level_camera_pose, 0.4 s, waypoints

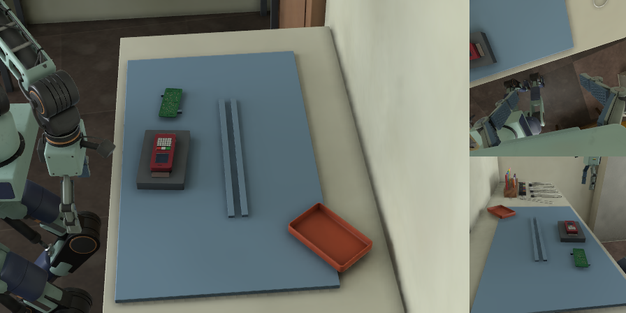R -333 1144 1049, 0 100 0, 2 0 -100, 138. Camera 1319, -2 70 72, 100 2 0
R417786512500600500502500400138

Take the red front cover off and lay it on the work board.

R418786516500600500507500400138
